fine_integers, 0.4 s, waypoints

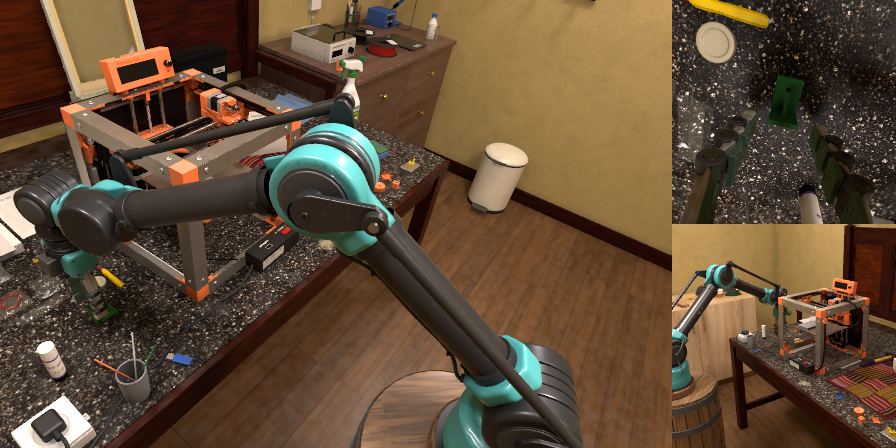R 561 678 63, 0 0 -100, -66 -75 0, 53. Camera -50 359 778, 75 -19 -63, -15 -98 12
56123,67815,6325,29413,-11015,-26,5297

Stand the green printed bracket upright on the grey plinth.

56392,67690,4001,29381,-11065,-21,5296
